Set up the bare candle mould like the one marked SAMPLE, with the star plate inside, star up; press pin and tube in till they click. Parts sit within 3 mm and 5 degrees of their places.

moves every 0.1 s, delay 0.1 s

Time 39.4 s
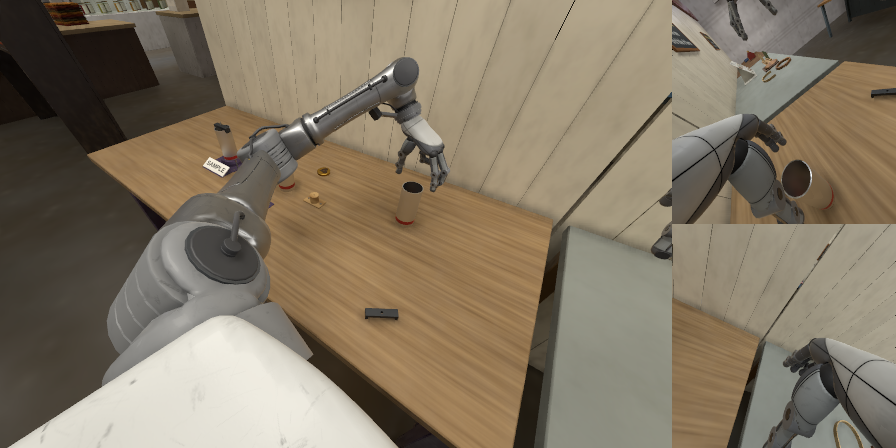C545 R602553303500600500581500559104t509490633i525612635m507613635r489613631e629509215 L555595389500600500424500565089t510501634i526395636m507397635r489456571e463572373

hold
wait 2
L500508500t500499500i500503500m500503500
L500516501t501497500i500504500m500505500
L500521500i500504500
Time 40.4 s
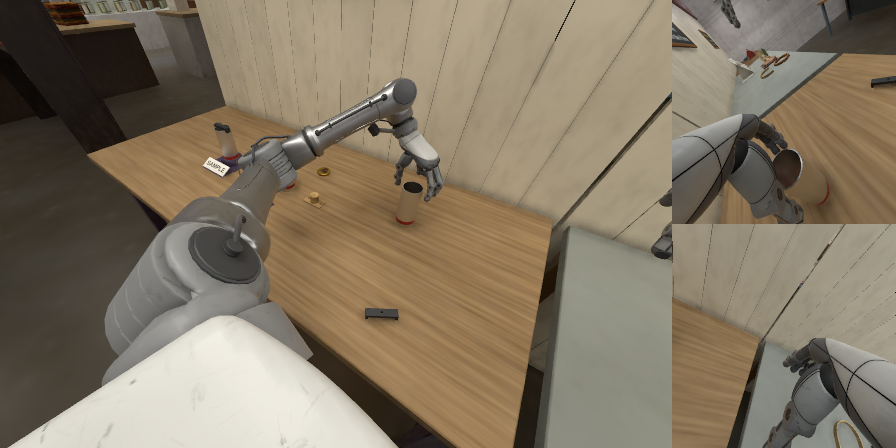C545 R602553303500600500581500559104t509490633i525612635m507613635r489613631e629509215 L555606390500600500424500565078t511497634i525403636m507404635r489456571e463577371

Li500504500m500505500
Lt500497500i500505500m500505500
Li500505500m500505500
Lt501497500i500505500m500505500
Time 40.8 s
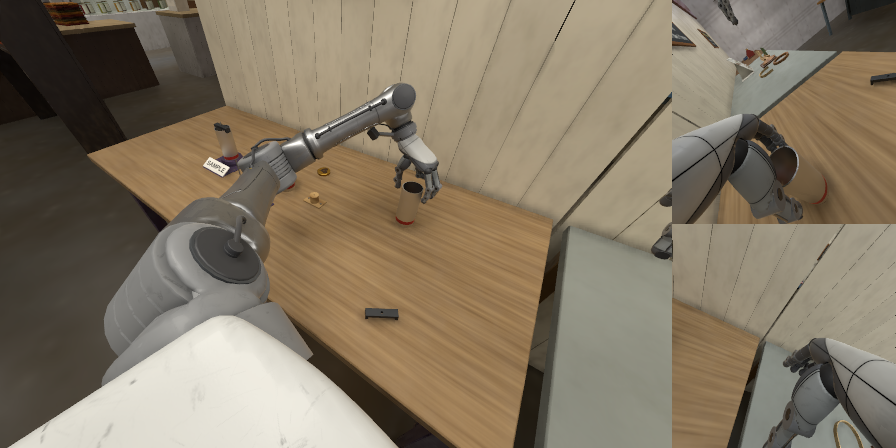C545 R602553303500600500581500559104t509490633i525612635m507613635r489613631e630509215 L555607390500600500424500565070t511495634i525408636m507410635r489456571e463578371

Lt501497500i500505500m500505500
Li500505500m500505500
Lt501496500i500505500m500505500
Lt501496500i500505500m500505500
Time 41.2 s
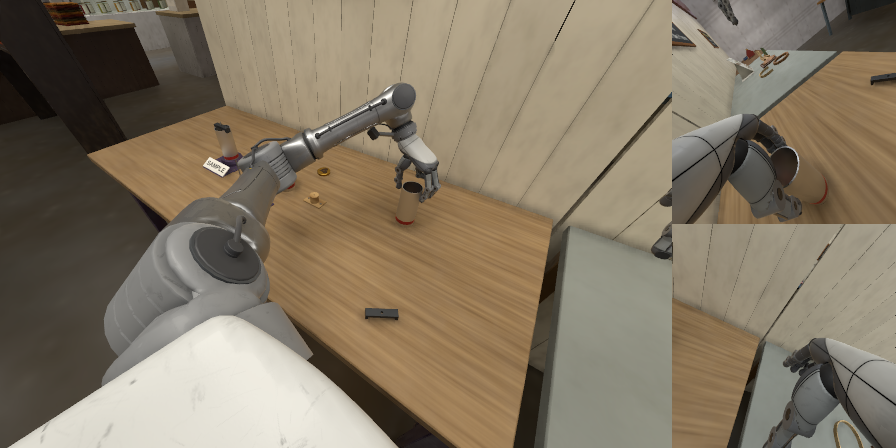C545 R602553303500600500581500559104t509490633i525612635m507613635r489613631e629509215 L555607390500600500424500565060t512491634i525414636m507416635r489456571e463578371

Lt501496500i500505500m500505500
Lt501496500i500505500m500505500
Lt500494499i500503499m500503499
Lt501479497i499509498m500509497r500500498
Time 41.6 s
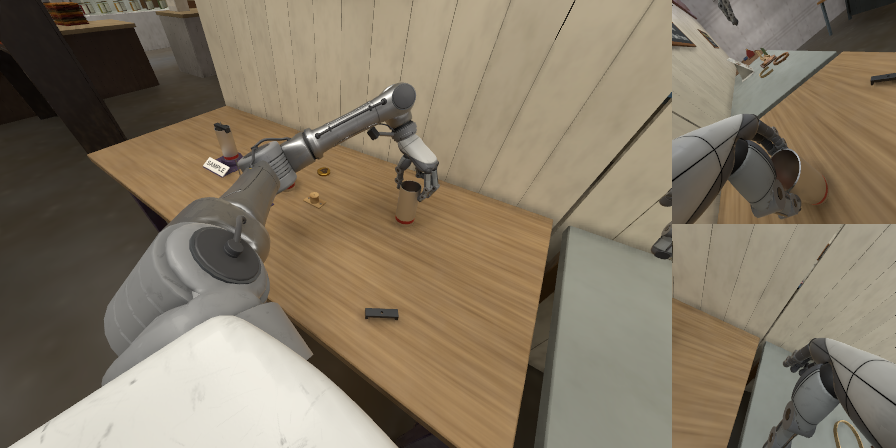C545 R602553303500600500581500559104t509490633i525612635m507613635r489613631e629509215 L555607390500600500424500565053t512488634i526419636m507420636r489456571e463578371

Lt503465493i498515497m499515495r500500497
Lt503462491i498518496m499517494r500500497
Lt503461490i498520495m499520493r500500497
Lt503462490i498521495r500500497
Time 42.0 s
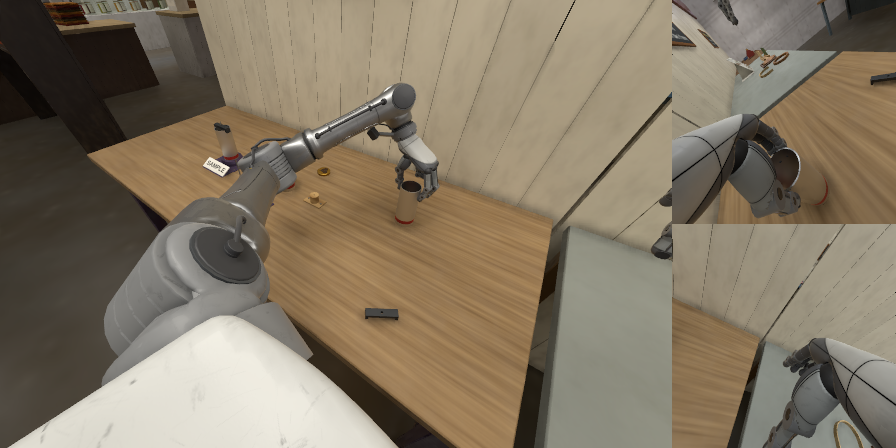C545 R602553303500600500581500559104t509490633i525612635m507613635r489613631e629509215 L555607390500600500424500565049t513485634i525419635m506421635r489456568e463578371

Lt503462490r500500497
L500497498t503462490r500499497
L500489498t503462490r500499497
L499478499500499501500t503462490r500499497
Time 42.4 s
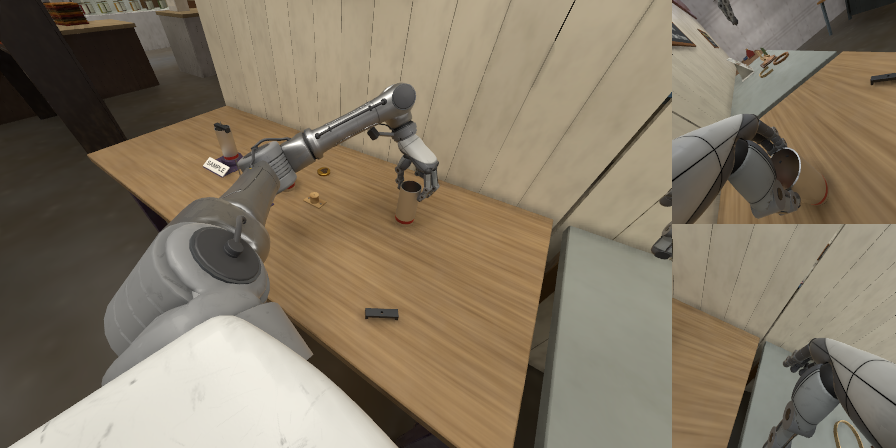C545 R602553303500600500581500559104t509490633i525612635m507613635r489613631e629509215 L555607390500600500424500565049t513485634i525420635m506421635r489456565e463578371

L493466500500496501500t503462490r500499497
L485458501501494500500t503462490
L473460503500492500500t503462490r500499498e477477502
L463466505500490500500t503462490r500499499
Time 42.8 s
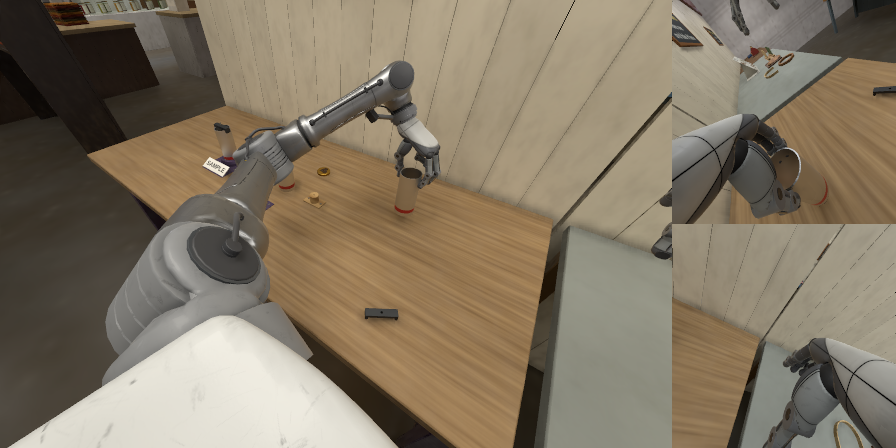C545 R602553303500600500581500559104t509490633i525612635m507613635r489613631e629509215 L552594390500600500421499561049t513485634i525420635m506421635r489455561e460571372

L456473506500489500500t502462490
L452479506499488501500t502462490
L451482507499487501500t502462490
L450483507500486501500t502462490
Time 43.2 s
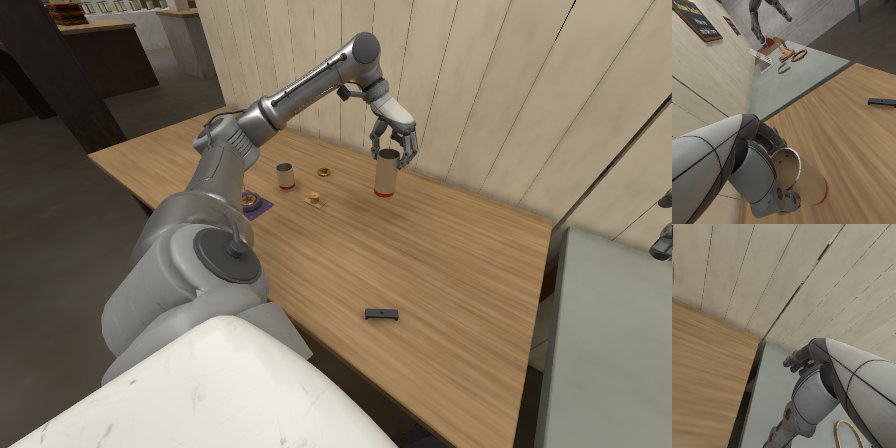C545 R602554303500600500581500559104t509490633i525612635m507613635r489613631e630509215 L534583393499600500412499547049t513485634i525420635m506421635r489454560e442563370

L450483507500485501500t502462490
L450482507500484501500t502462490
L451482507500484501500t502462490
L453483506500484501500t502462490
